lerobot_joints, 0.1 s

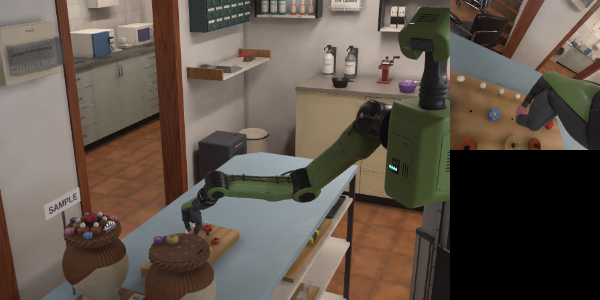R joints 20 36 80 -83 61, 526 -509 898, 1 -3 -100, 37 -93 3, 8, tips 16 29 124, 15 61 125, 7 44 68, -10 40 60. Torso joints 762. Base. Camera 979 1012 1734, -33 -88 -33, -93 36 -3
{"j1.pos": 20.0, "j2.pos": 35.5, "j3.pos": 80.3, "j4.pos": -83.2, "j5.pos": 61.1, "grip.pos": 8, "thumb_x.pos": 15.9, "thumb_y.pos": 29.5, "thumb_z.pos": 124.1, "index_x.pos": 15.3, "index_y.pos": 61.2, "index_z.pos": 125.5, "middle_x.pos": 6.8, "middle_y.pos": 44.0, "middle_z.pos": 68.4, "ring_x.pos": -9.9, "ring_y.pos": 40.3, "ring_z.pos": 60.4, "t1.pos": 761.6, "forward.pos": 0.0, "left.pos": 0.0, "turn_left.pos": 0.0}

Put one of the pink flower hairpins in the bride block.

{"j1.pos": 24.7, "j2.pos": 34.5, "j3.pos": 86.1, "j4.pos": -91.9, "j5.pos": 57.7, "grip.pos": 0, "thumb_x.pos": 18.4, "thumb_y.pos": 56.1, "thumb_z.pos": 113.8, "index_x.pos": 21.3, "index_y.pos": 32.8, "index_z.pos": 112.7, "middle_x.pos": 6.8, "middle_y.pos": 44.0, "middle_z.pos": 65.8, "ring_x.pos": -9.9, "ring_y.pos": 40.8, "ring_z.pos": 57.7, "t1.pos": 761.6, "forward.pos": 0.0, "left.pos": 0.0, "turn_left.pos": 0.0}
